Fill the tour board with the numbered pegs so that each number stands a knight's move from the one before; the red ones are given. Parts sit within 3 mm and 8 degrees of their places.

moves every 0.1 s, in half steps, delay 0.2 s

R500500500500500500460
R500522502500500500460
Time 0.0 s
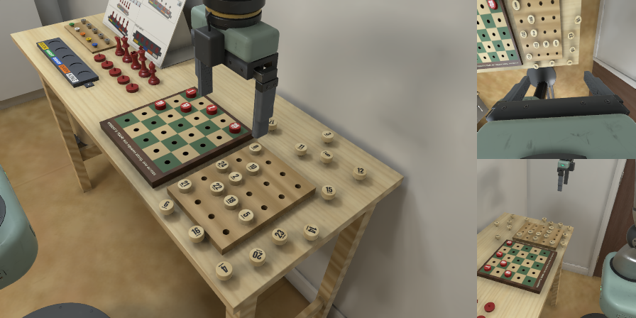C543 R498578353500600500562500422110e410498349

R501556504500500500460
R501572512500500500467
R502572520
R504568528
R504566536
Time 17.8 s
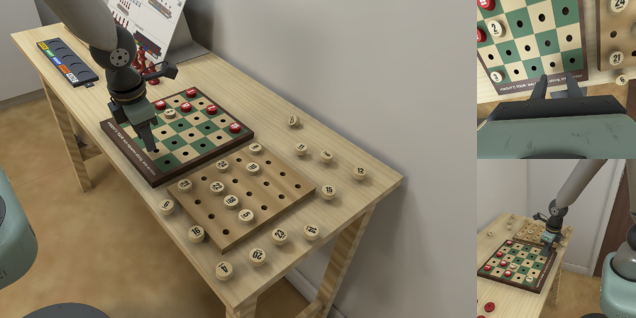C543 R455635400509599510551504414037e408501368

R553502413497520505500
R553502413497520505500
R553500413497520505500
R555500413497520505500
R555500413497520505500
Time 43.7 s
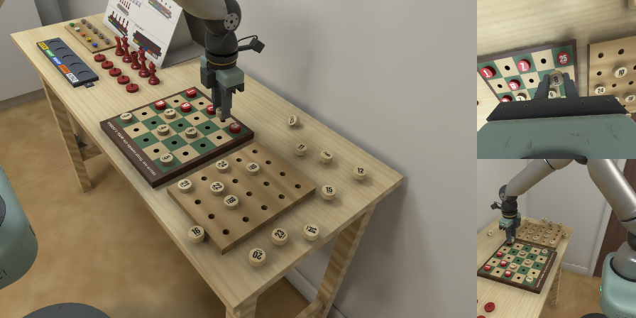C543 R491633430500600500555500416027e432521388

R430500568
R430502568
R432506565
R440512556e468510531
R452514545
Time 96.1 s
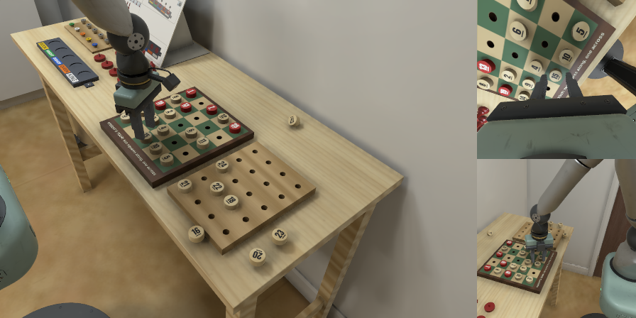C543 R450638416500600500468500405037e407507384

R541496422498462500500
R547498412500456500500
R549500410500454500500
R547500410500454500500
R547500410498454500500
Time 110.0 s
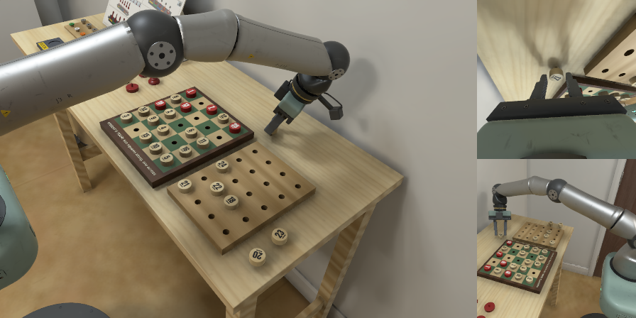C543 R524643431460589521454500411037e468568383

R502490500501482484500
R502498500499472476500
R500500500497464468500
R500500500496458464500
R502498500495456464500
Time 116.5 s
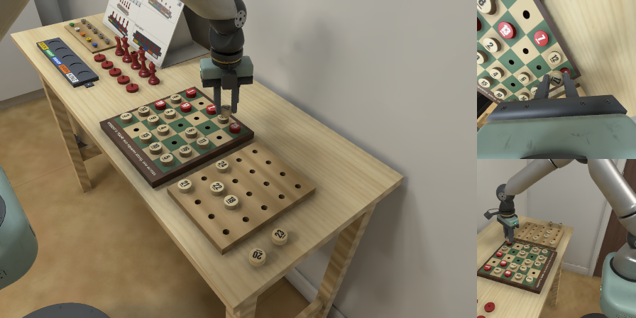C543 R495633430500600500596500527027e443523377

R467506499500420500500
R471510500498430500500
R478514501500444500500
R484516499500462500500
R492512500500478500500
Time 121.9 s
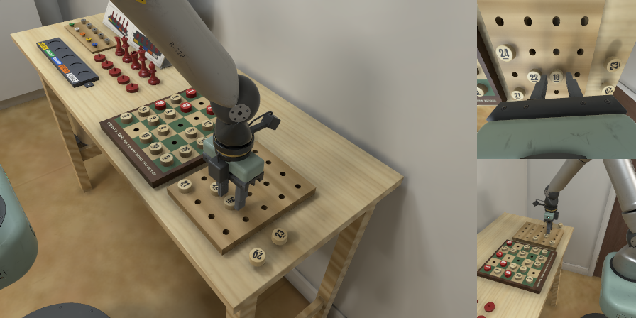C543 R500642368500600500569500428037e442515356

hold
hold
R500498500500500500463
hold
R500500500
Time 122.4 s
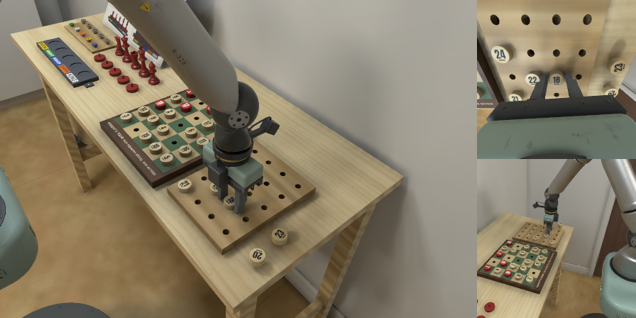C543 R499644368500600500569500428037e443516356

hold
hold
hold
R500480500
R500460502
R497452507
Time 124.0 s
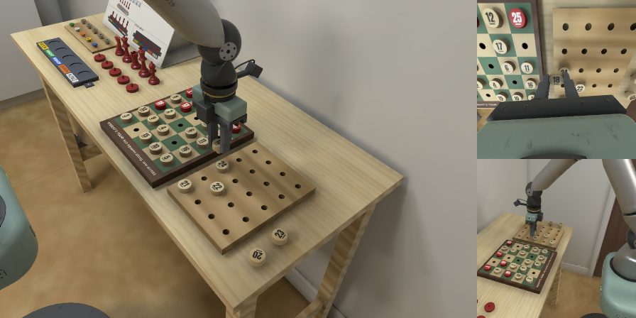C543 R492633401500600500569500428027e434512368

R475502603
R475500603
R477500603
R477502603
R477506603
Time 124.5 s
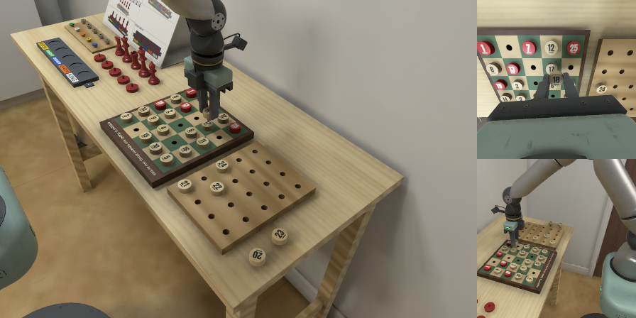C543 R485633430500600500569500428027e432517382

R478512588
R482516571
R489514547
R493510526
R496506511
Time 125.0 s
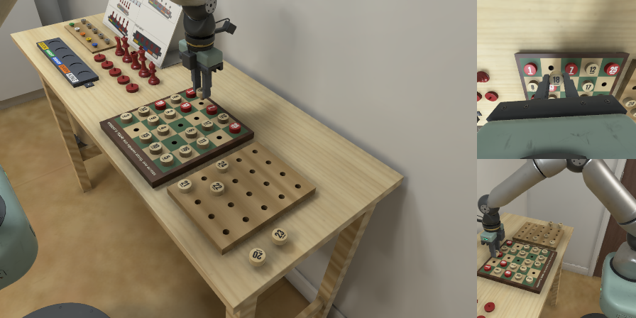C543 R480636454500600500569500428027e431526396

R499502504500502500500
hold
hold
R500514498
R500528498
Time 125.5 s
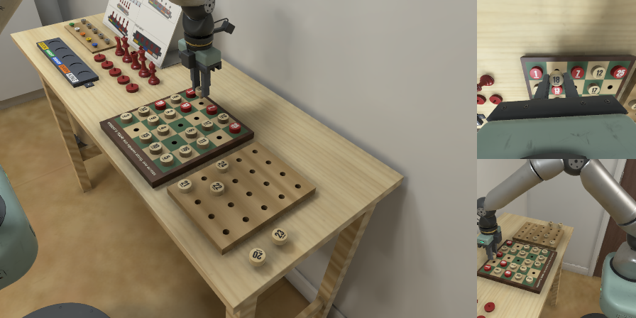C543 R479637457500600500568500427027e431528398

R500530500
R500524500
R500518500
R500516500
hold
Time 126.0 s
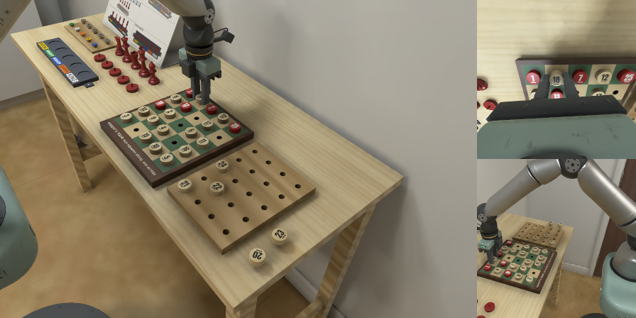C543 R479643456500600500568500427027e432531400

hold
R500502500500500500510
hold
hold
hold
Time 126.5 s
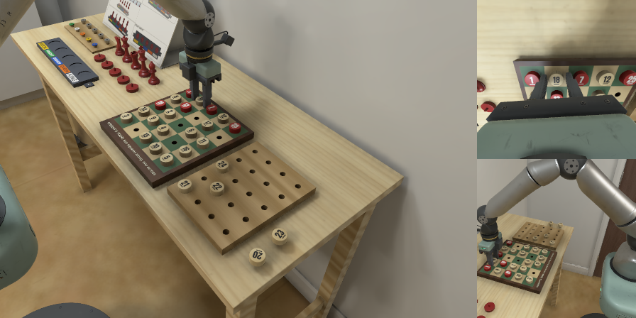C543 R479645456500600500568500427037e433532400

R500496500
R500484500
R500470500
R503466495
R505468487500504500500
R509476467500512500500
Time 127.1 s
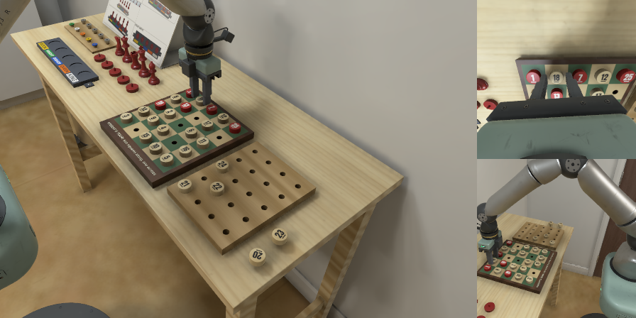C543 R479641456500600500568500427037e432530399

R513484446500518500500
R520492422500524500500
R527498406500528500500
R528500400500530500500
R528500400498532500500
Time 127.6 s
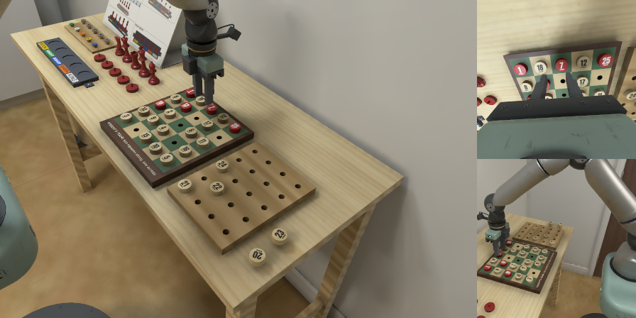C543 R482635444500600500558500419037e431523392

R528500400498532500500
R528500400500532500500
R528498400500532500500
R528500400500532500500
R528500402500530500500
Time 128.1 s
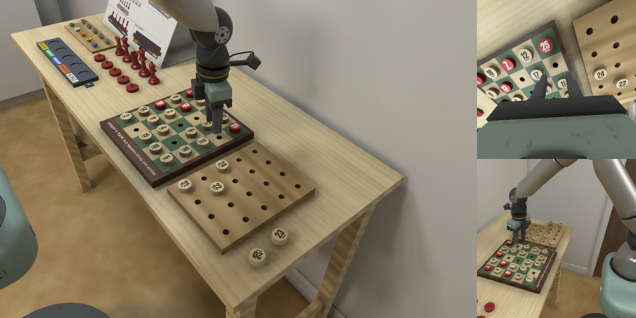C543 R490635417500600500531500405037e432517381

R528500400498530500500
R528500402500532500500
R528500402500532500500
R528500400500532500500
R528500400498532500500
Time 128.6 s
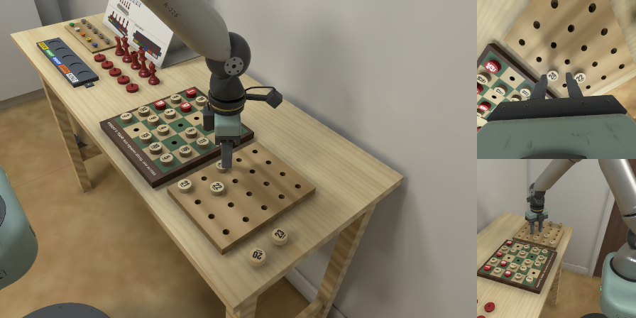C543 R498635389500600500501500400037e435514370

R528500400498530500500
R528500402500530500500e519506475
R528500400500532500500
R529502404500530500500
R523510415500526500500
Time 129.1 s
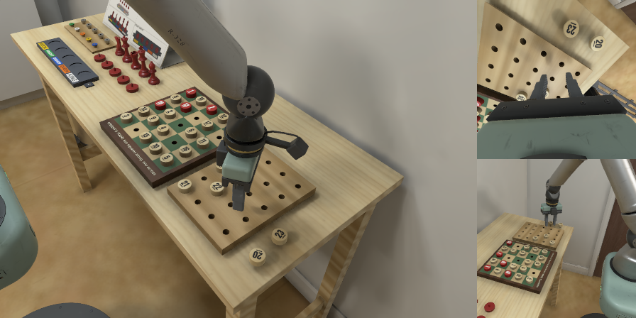C543 R505635361500600500471500404037e439514362

R519518433500522500500
R513518456500514500500
R508514472498508498500
R503506487
R500502498500502500500
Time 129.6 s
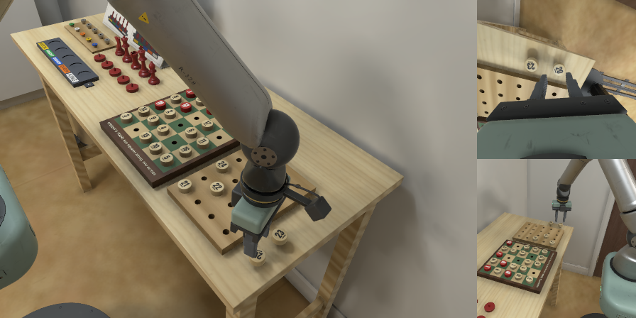C543 R511638340500600500450500413037e446518355

hold
hold
R500514500
R500526500
R500528500
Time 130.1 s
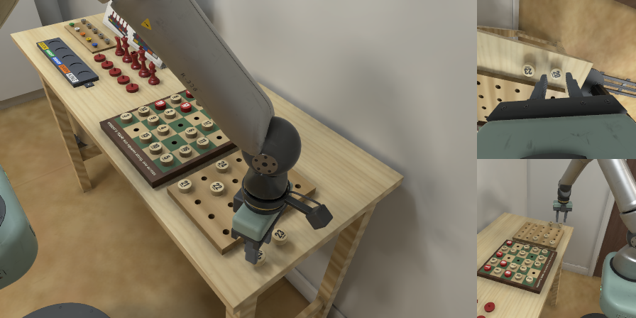C543 R511639339500600500448500414037e447519354

R500524500
R500516502
R500506502
hold
R500500500500500500463
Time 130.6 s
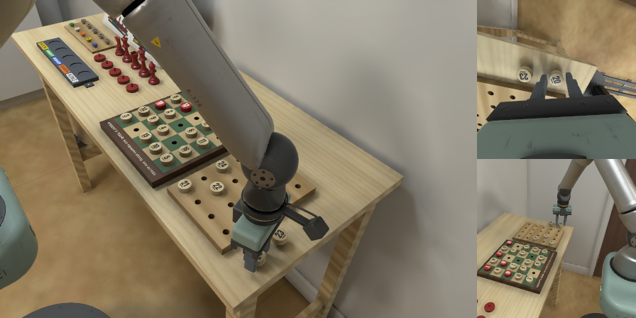C543 R511646339500600500448500414037e450522354

hold
hold
hold
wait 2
R500480500
R500460500500498500500
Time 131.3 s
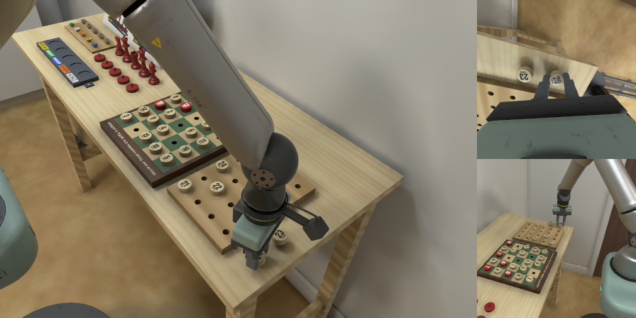C543 R511646339500600500448500414027e450522354

R495452505500496500500
R490454512500490500500
R477464527500476500500
R464476542500462500500
R450488562500448500500
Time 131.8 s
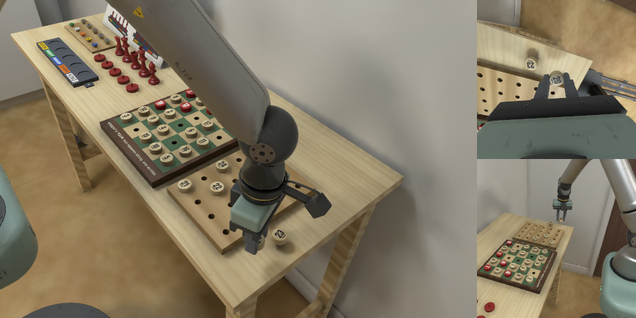C543 R510635341501600500454500411027e444517355

R438496576500436502500
R435500581500430502500
R435500581500430500500
R434500583500430500500
R434500583500430500500
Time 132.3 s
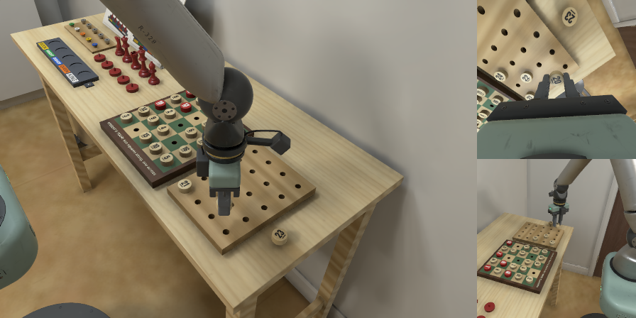C543 R494633360500600500509500400027e433509357

R433500581500430502500
R435500581500432502500
R435500581500432500500
R433500581500430500500
R433500581500430500500
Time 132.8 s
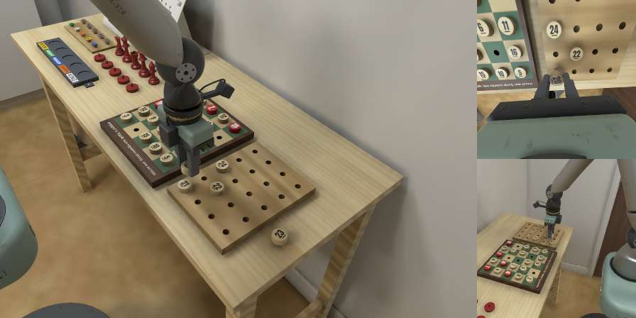C543 R476633383500600500570500428027e424505360

R433500581500430500500
R435500581500430500500
R435500581500432502500
R433504581500432502500
R435506579500432500500
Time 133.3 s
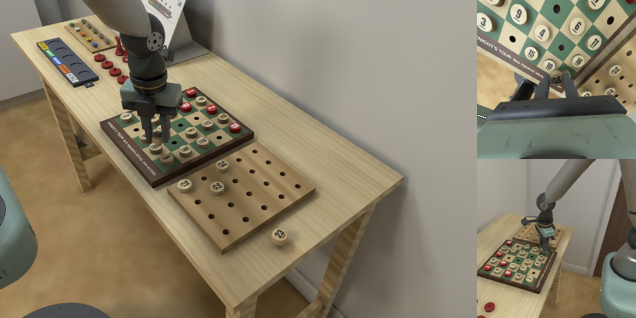C543 R458633406500600500599499489027e418503365

R445510571500440500500
R457514556502454502500
R469514537502470502500
R482510522500482500500
R494506509500492500500
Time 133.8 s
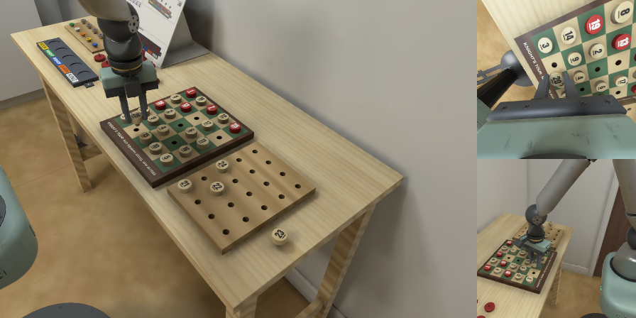C543 R443636425500600500591500542027e418506373

hold
hold
hold
R500514500
R502528498
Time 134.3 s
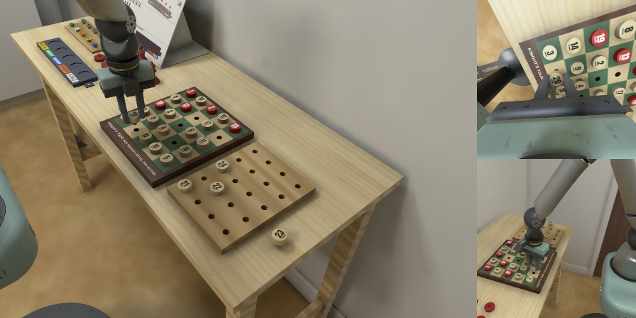C543 R441637427500600500588500547027e419507375

R502530498
R500524500
R500520500
R500514500
R500508500
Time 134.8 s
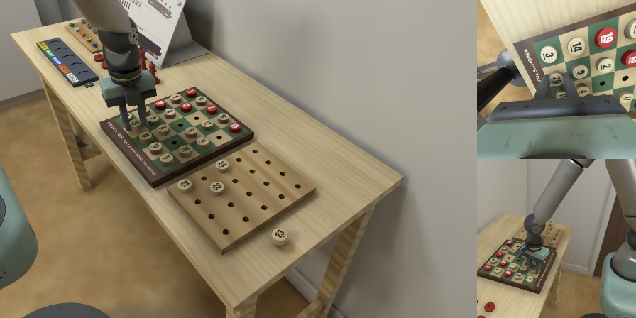C543 R442643426500600500588500547027e422510379

hold
hold
R500502500500500500510
hold
hold
hold
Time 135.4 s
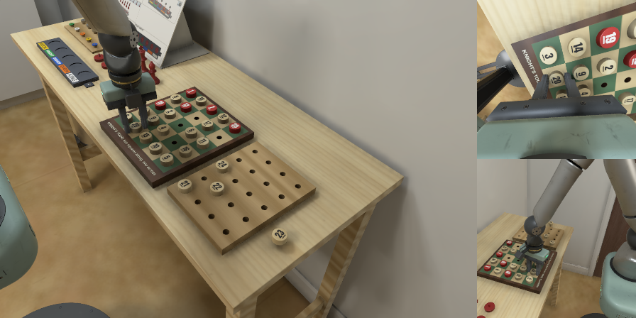C543 R442644426500600500588500547037e422511380

R500492500
R500476500
R502466498
R505466495500504500500
R513472483500514500500
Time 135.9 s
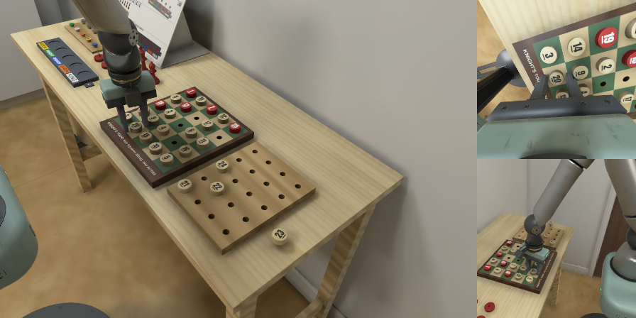C543 R442642426500600500588500547037e421509378

R524480468500526500500
R538488449500540500500
R548496435500552500500
R554500425500558500500
R556500425500560500500
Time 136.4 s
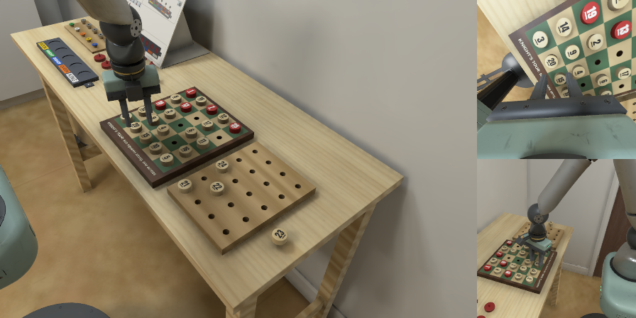C543 R447635419500600500596500529037e418505371

R556500425500560500500
R556500425498560500500
R555500423498560500500
R555500423500560500500
R553502430500554500500
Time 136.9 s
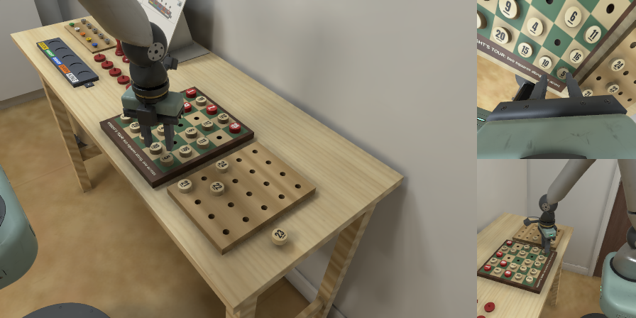C543 R462635398500600500596500472037e420504364

R543506442500546500500
R532510458500534498500
R521512473500522498500
R509510486498510500500
R503504495
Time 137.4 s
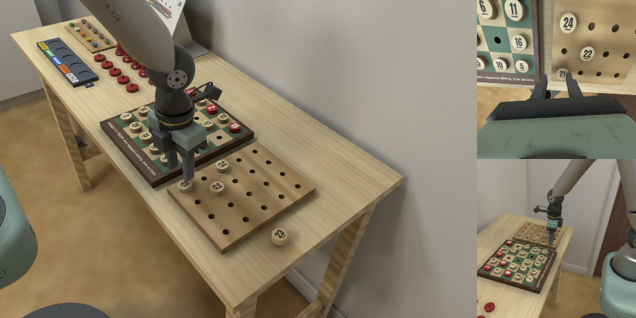C543 R475637381500600500572500431037e425505360

R500500500500500500500
hold
R500500500
R500508500
R500520500
R500526500
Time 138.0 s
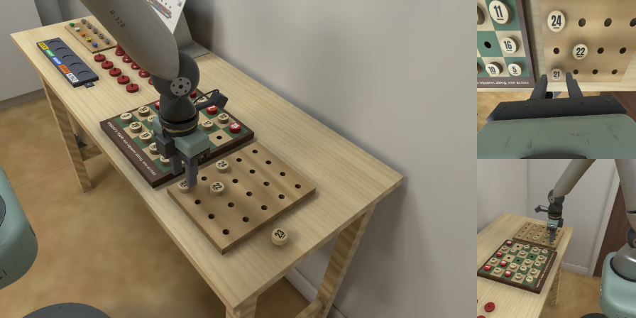C543 R476638379500600500569500428037e426506360

R500526500
R500520500
R500510500
R498504500
hold
